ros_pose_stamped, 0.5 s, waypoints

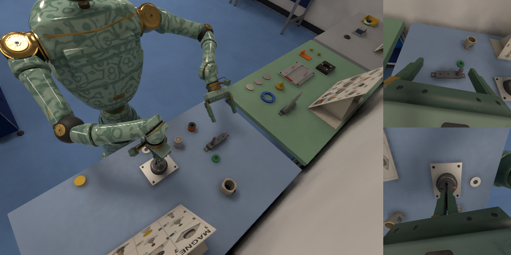R 534 -34 125, 0 0 -100, -98 -20 0, 4. L 554 321 160, 82 -12 -57, -15 -99 0, 110. Base. Camera 846 -204 855, -38 42 -82, 63 77 10
right_pose: {position: {x: 0.5342, y: -0.0338, z: 0.1252}, orientation: {x: -0.775, y: 0.632, z: 0.000, w: 0.000}}
right_gripper: {position: 0.0045}
left_pose: {position: {x: 0.5535, y: 0.3211, z: 0.1600}, orientation: {x: 0.882, y: -0.067, z: 0.465, w: 0.034}}
left_gripper: {position: 0.1097}
base: {forward: 0.0000, left: 0.0000, turn_left: 0.000}

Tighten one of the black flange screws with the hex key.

right_pose: {position: {x: 0.5367, y: -0.0340, z: 0.1237}, orientation: {x: -0.682, y: 0.732, z: 0.001, w: 0.000}}
right_gripper: {position: 0.0000}
base: {forward: 0.0000, left: -0.0001, turn_left: 0.000}
